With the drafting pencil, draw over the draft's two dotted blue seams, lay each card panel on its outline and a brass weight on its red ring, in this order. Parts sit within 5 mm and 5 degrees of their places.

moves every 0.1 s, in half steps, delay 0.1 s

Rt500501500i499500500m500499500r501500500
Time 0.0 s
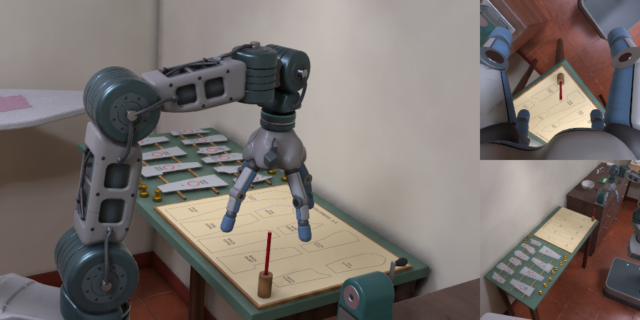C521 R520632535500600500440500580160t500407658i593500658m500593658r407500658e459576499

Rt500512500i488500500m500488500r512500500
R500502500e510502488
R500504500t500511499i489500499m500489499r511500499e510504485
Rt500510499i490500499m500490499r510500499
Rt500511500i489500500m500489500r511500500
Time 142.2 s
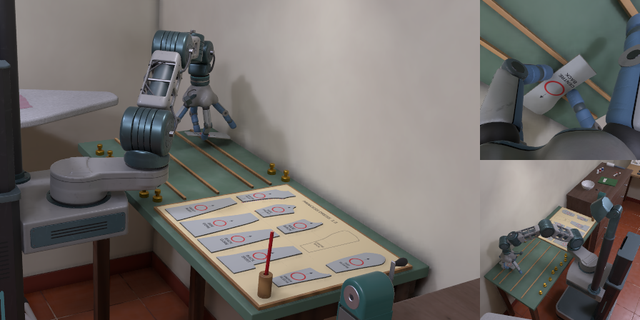C521 R482681783506600503458499591037t500473658i612500648m500528658r388500648e461601714

R536494397498500501500
R536498397
R536500397498498501500e512480417
R538500396e510482416
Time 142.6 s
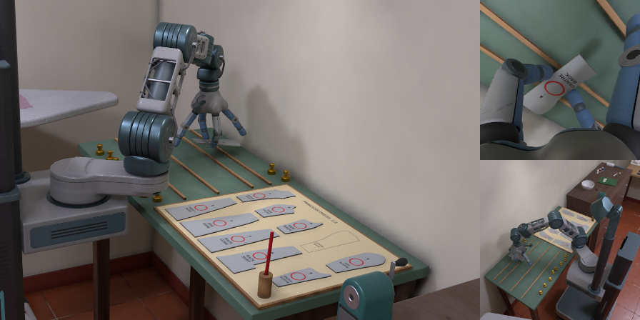C521 R491680758506600503457500590037t500473658i612500648m500528658r388500648e465592691

R538498396499498503500e510474425
R537500399497498504500e507476424
R537500399
R539498398498498501500
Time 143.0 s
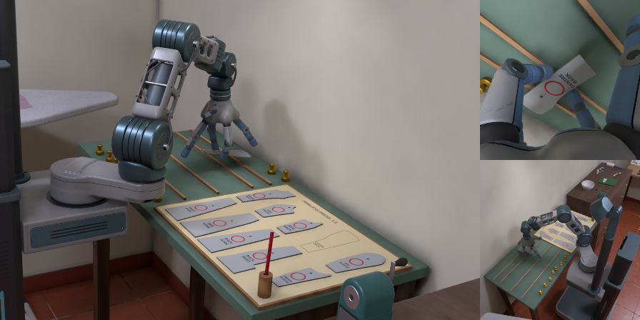C521 R498680738505600503456500590037t500473658i612500648m500528658r388500648e466588678

R541500402
R543500401498498501500
R544498400
R544500400497498504500
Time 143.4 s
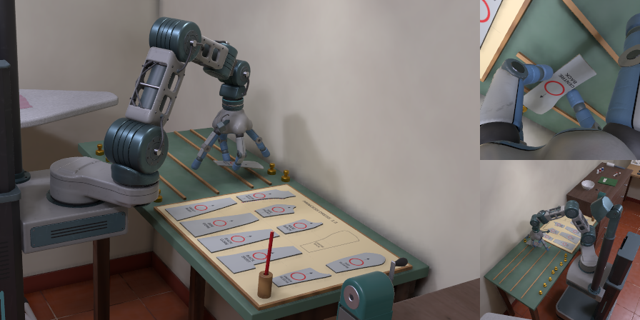C521 R507679716504600502455500589037t500473658i612500648m500528658r388500648e467584663

R547500401
R548500402
R549500404
R551500403498498501500
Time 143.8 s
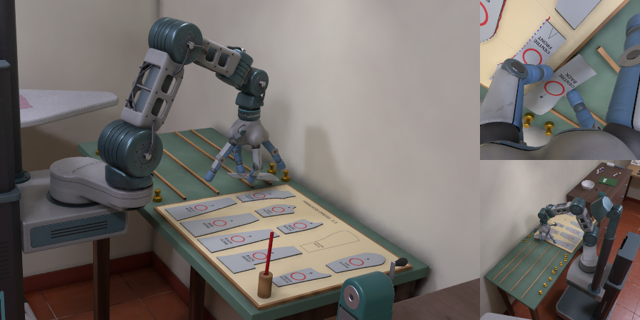C521 R517679695502600502454500589037t500473658i612500648m500528658r388500648e467582651

R552500405e509508457
R552500407498498501500
R553500404
R557500407
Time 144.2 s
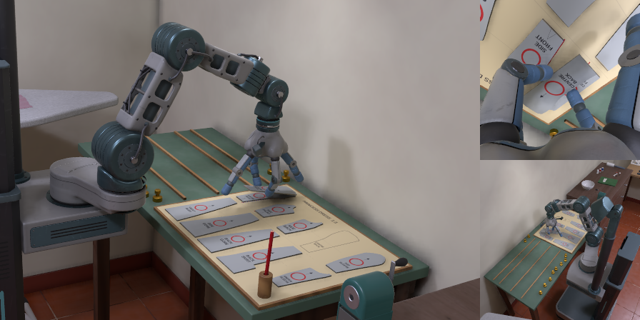C521 R528679674501600501452500588037t500473658i612500648m500528658r388500648e470584642

R555500408498498501500
R555498408
R558500408
R558500408500500500500
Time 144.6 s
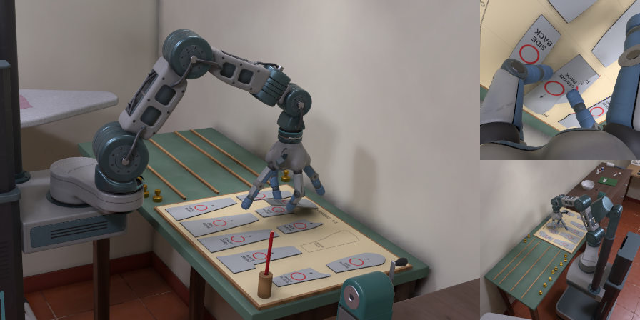C521 R540679654500600501451500587037t500473658i612500648m500528658r388500648e475586635

R558500408500498500500
R556504409
R555508412497500499500e538536469
R547516423497500499500
